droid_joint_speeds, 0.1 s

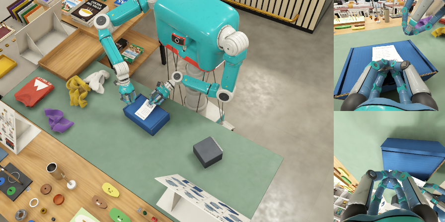R joints 71 39 -86 96 69 -51 -64, 477 -73 130, 21 32 -93, -78 63 4, 4, tips 0 -9 122, 6 0 123, 0 9 122, -7 0 122. L joints 8 8 -65 101 -55 -65 -154, 384 0 96, 93 -14 -34, 13 -74 66, 0, tips 0 6 123, 6 0 123, 0 -6 123, -6 0 123. Torso joints 545. Base. Camera 951 882 1501, -35 -45 -82, -71 70 -8

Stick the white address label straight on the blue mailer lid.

[-0.02, -0.54, -0.03, -0.29, -0.25, -0.07, 0.31, 1.00, 0.000, 0.000, 0.000, 0.000, 0.000, 0.000, 0.000, 0.000, 0.000, 0.000, 0.000, 0.000, 0.00, -0.01, 0.00, -0.01, 0.00, 0.00, 0.00, 1.00, 0.000, 0.000, 0.000, 0.000, 0.000, 0.000, 0.000, 0.000, 0.000, 0.000, 0.000, 0.000, 0.000, 0.000, 0.000, 0.00]
